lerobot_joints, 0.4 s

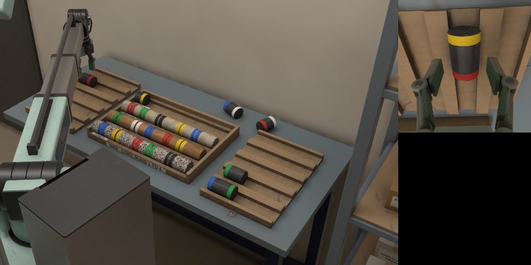R joints 46 91 221 221 0 -91 -52, 682 -643 51, 0 0 -100, 12 -99 0, 60. Torso joints 643. Base. Camera -827 426 1082, 52 -61 -60, -76 -65 1
{"j1.pos": 45.5, "j2.pos": 91.4, "j3.pos": 221.0, "j4.pos": 221.0, "j5.pos": 0.1, "j6.pos": -91.2, "j7.pos": -52.3, "grip.pos": 62, "t1.pos": 642.9, "forward.pos": 0.0, "left.pos": 0.0, "turn_left.pos": 0.0}

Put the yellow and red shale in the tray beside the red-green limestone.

{"j1.pos": 45.5, "j2.pos": 89.4, "j3.pos": 220.9, "j4.pos": 220.9, "j5.pos": 0.1, "j6.pos": -89.3, "j7.pos": -52.3, "grip.pos": 62, "t1.pos": 643.0, "forward.pos": -0.1, "left.pos": 0.0, "turn_left.pos": 0.0}
